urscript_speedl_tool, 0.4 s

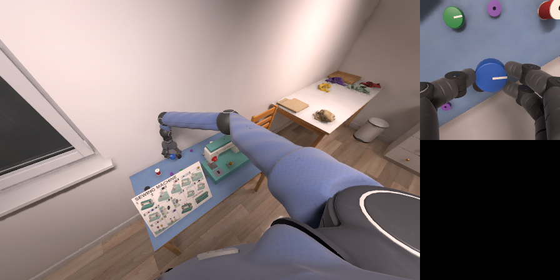R -298 882 699, -3 100 5, -100 -3 7, 37, tips 0 -30 176, 15 29 178, -15 29 178. Base. Head -20 45. Camera 1745, 0 71 70, 100 0 0

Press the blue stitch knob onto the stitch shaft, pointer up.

speedl(in_tool([-0.039, -0.168, -0.223, -0.21, -0.26, 0.02]), a=5)
rq_move(218)
set_thumb([0.000, 0.000, 0.000])
set_index([0.000, 0.000, 0.000])
set_middle([0.000, 0.000, 0.000])
set_base([0.000, 0.000, 0.002])
set_head([0.00, 0.00])
